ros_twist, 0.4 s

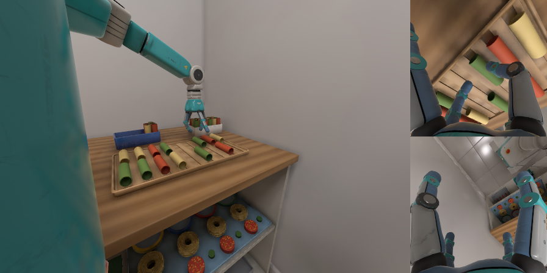R 450 -178 347, 0 0 -100, 0 100 0, 126, tips 0 -73 123, 72 0 123, 0 72 123, -72 0 123. L 476 547 73, 0 -3 -100, 99 -12 1, 33, tips 0 24 123, 96 0 109, 0 -23 123, -94 0 110. Base. Head 50 17. Camera 138 72 218, 61 74 -30, 77 -64 0

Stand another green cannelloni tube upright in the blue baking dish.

right_twist: {linear: {x: 0.000, y: 0.000, z: 0.000}, angular: {x: 0.00, y: 0.00, z: 0.00}}
right_gripper: {position: 0.126}
right_thumb: {thumb_x: 0.000, thumb_y: 0.000, thumb_z: 0.000}
right_index: {index_x: 0.000, index_y: 0.000, index_z: 0.000}
right_middle: {middle_x: 0.000, middle_y: 0.000, middle_z: 0.000}
right_ring: {ring_x: 0.000, ring_y: 0.000, ring_z: 0.000}
left_twist: {linear: {x: 0.001, y: -0.001, z: -0.103}, angular: {x: 0.00, y: 0.00, z: 0.00}}
left_gripper: {position: 0.024}
left_thumb: {thumb_x: 0.000, thumb_y: -0.013, thumb_z: 0.000}
left_index: {index_x: 0.000, index_y: 0.000, index_z: 0.000}
left_middle: {middle_x: 0.000, middle_y: 0.011, middle_z: 0.000}
left_ring: {ring_x: 0.000, ring_y: 0.000, ring_z: 0.000}
cmd_vel: {linear: {x: 0.000, y: 0.000}, angular: {z: 0.000}}
head: {pan: 0.00, tilt: 0.00}
